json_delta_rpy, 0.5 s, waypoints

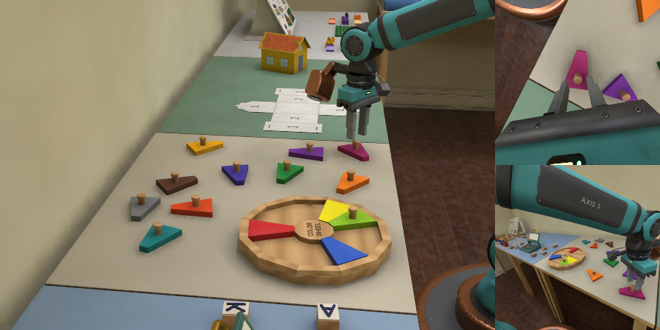R 484 -99 57, 0 0 -100, 41 91 0, 34. Camera 117 1372 632, 37 -83 -41, -91 -41 0

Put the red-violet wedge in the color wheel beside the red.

{"arm": {"position": {"x": 0.4, "y": 1.5, "z": -26.0}}}
